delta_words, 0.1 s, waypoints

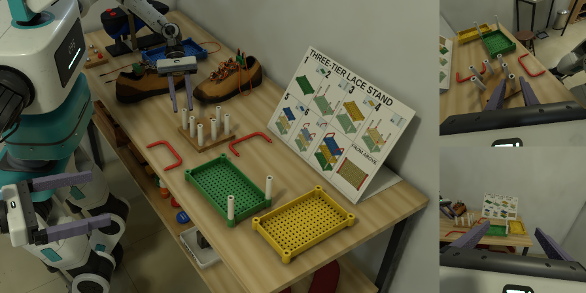R -260 694 670, 88 16 44, 45 -1 -89, 128. L -128 893 1264, 15 63 -76, -98 0 -20, 38. Camera 979, -1 64 77, 100 1 0

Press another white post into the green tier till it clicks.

R right 0 tipaway 0 L right 4 down 22 near 20 tipaway 0
